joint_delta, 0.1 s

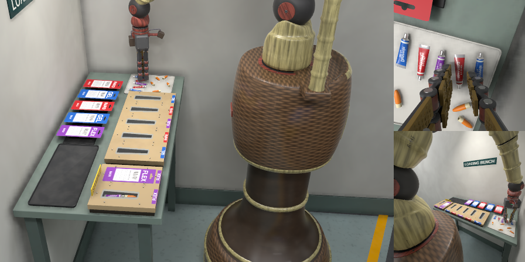R joints 31 35 37 77 1 32 -46, 549 -311 36, -1 1 -100, 24 -97 -1, 23. Torso joints 237. Camera 339 1397 871, -1 -84 -54, -100 -1 3

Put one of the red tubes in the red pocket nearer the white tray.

R499511503494500490500500
